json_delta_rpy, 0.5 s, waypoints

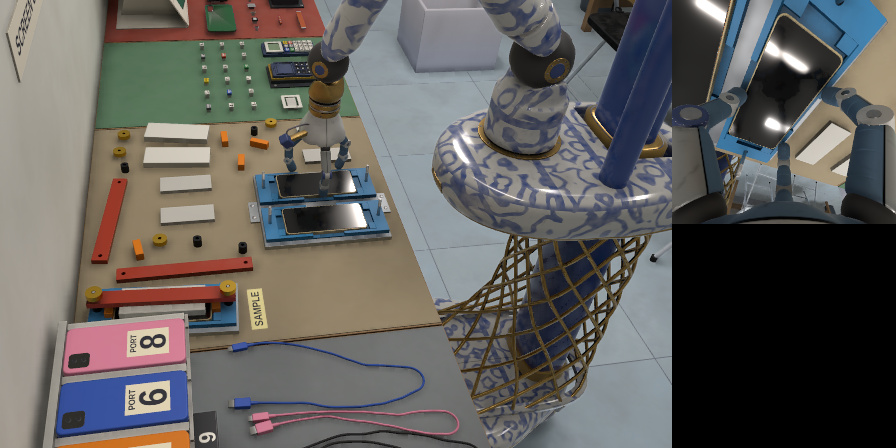R 435 -73 36, 2 -2 -100, 1 -100 2, 93, tips 0 -55 147, 48 27 147, -47 27 147. Base. Camera 670 1032 892, -19 -73 -66, -98 19 7

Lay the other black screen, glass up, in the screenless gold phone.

{"arm": {"position": {"x": 5.9, "y": 0.3, "z": -2.9}, "rotation": {"roll": 2.1, "pitch": 0.8, "yaw": -0.5}, "grip": 0.71, "thumb": {"thumb_x": 0.0, "thumb_y": -4.1, "thumb_z": 0.0}, "index": {"index_x": 3.3, "index_y": 1.9, "index_z": 0.0}, "middle": {"middle_x": -3.4, "middle_y": 2.2, "middle_z": -0.1}}, "base": {"forward": -0.1, "left": 0.1, "turn_left": 0.0}}
